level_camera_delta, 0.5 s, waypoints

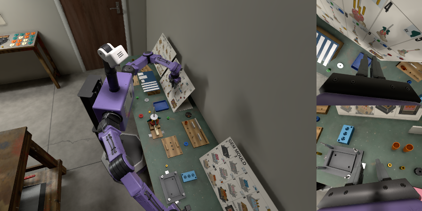R 177 1082 130, 45 81 38, 63 1 -78, 38. L 174 970 993, 7 99 7, 68 0 -73, 13. Base. Camera 1171, 3 78 63, 100 -4 0

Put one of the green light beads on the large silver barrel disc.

R508540463499500499500 L500500500500500500500 B500500500
